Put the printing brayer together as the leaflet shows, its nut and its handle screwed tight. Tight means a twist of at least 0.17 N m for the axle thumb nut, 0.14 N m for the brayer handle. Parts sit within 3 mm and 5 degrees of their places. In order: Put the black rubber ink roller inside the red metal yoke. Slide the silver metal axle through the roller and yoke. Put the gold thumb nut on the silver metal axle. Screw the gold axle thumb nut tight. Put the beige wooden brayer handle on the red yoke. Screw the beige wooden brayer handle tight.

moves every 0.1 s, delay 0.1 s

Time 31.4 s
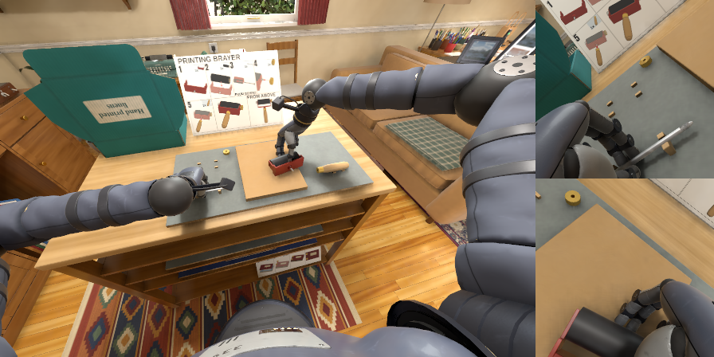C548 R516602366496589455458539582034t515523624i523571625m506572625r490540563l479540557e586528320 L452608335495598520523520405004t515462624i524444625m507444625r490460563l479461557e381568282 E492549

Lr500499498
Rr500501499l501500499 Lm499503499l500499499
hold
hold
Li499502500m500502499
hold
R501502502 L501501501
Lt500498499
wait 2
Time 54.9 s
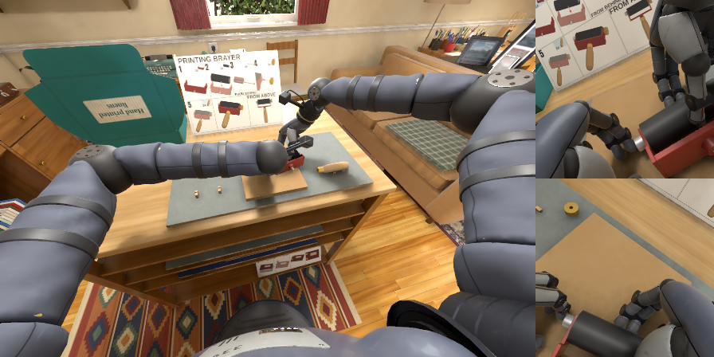C548 R516601368488586451455540580031t514524624i523569625m506570625r489543556l478541551e588533320 L500603354509598520543514411023t515472624i524434625m507435625r490460566l479461560e425559311 E492549

R499503502 L501501501
R499503502 L501502501i500501500
R499503501500500501500 L502502502
R499504501 L501502502
R499503502 L497501499
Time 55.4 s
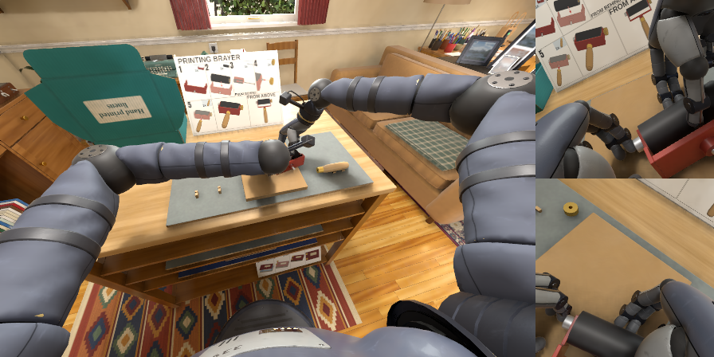C548 R516601369487586451455539580031t513524624i523569625m506570625r489543556l478541551e588533320 L500603355509598520543514411022t515472624i523435625m507435625r490460566l479461560e426559311 E492549

L493501497
R499502501 L493502499
hold
hold
R500502502t504523493 Li500499500
